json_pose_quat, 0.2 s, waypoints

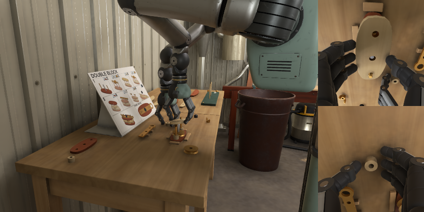R 516 -85 20, -4 -1 -100, -97 -25 4, 32, tips 0 -25 145, 23 24 147, 0 24 147, -23 24 147. L 404 15 84, 0 -1 -100, 97 22 -1, 50, tips 0 34 144, 23 -32 147, 0 -33 147, -23 -31 146. Base. Camera -8 820 361, 52 -82 -24, -85 -53 0
{"right": {"position": [0.516, -0.085, 0.020], "rotation": [0.015, 0.791, -0.611, -0.014], "gripper": 0.032, "thumb": [0.000, -0.025, 0.145], "index": [0.023, 0.024, 0.147], "middle": [0.000, 0.024, 0.147], "ring": [-0.023, 0.024, 0.147]}, "left": {"position": [0.404, 0.015, 0.084], "rotation": [0.001, 0.623, 0.782, -0.004], "gripper": 0.050, "thumb": [0.000, 0.034, 0.144], "index": [0.023, -0.032, 0.147], "middle": [0.000, -0.033, 0.147], "ring": [-0.023, -0.031, 0.146]}, "base": [0.000, 0.000, 0.000]}

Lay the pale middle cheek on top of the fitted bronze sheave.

{"right": {"index": [0.023, 0.023, 0.147], "middle": [0.000, 0.023, 0.147], "ring": [-0.023, 0.023, 0.147]}, "left": {"position": [0.405, 0.015, 0.084], "rotation": [0.001, 0.622, 0.783, -0.004], "gripper": 0.043, "thumb": [0.000, 0.030, 0.144], "index": [0.023, -0.028, 0.147], "middle": [0.000, -0.031, 0.147], "ring": [-0.023, -0.027, 0.146]}}
